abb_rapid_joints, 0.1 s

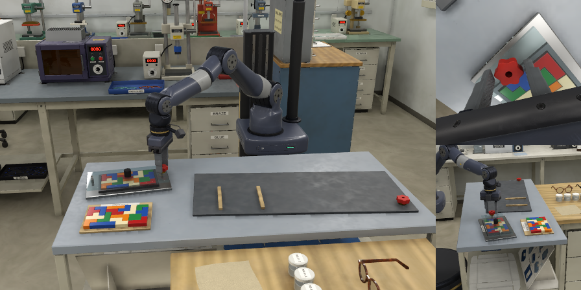R joints 46 63 38 0 79 -115, 502 -457 58, 0 0 -100, 94 -35 0, 45. Torso joints 424. Base. Camera 1924 -412 716, -92 10 -38, 11 99 0
MoveAbsJ [45.9,62.5,38.1,-0.1,79.1,-115.2], vmax, fine, tool0;
g_MoveTo 44.8;
Set_torso [424.0];
Set_base [0.0,0.0,0.0];

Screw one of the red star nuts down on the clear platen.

MoveAbsJ [45.9,62.7,37.7,-0.1,79.4,-133.5], vmax, fine, tool0;
Set_base [0.0,0.2,0.0];
